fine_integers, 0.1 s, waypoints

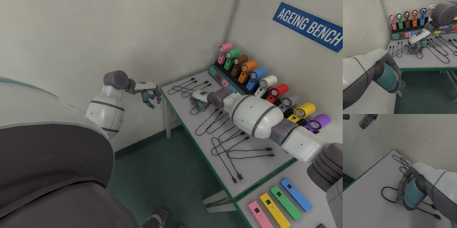R 667 218 0, 4 7 -100, 48 88 8, 0, tips 25 48 134, 30 63 135, 9 54 83. L 493 398 93, -2 -34 -94, -99 13 -3, 11, tips 21 -36 153, 23 -80 155, 8 -54 93. Base. Camera 107 39 743, 48 31 -82, 54 -84 0
66739,21774,-15,7672,30207,1270,0,2498,4775,13379,2972,6322,13549,856,5362,8336,49323,39795,9324,18844,-21663,3640,1124,2110,-3556,15320,2306,-8022,15500,834,-5419,9332,0,0,0

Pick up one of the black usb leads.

66707,21807,242,7795,30202,1308,0,2538,5745,12878,3000,5363,12950,856,5461,8005,49378,39797,9274,18955,-21639,3570,1108,2112,-3537,15323,2279,-8067,15504,830,-5411,9334,3,-27,9
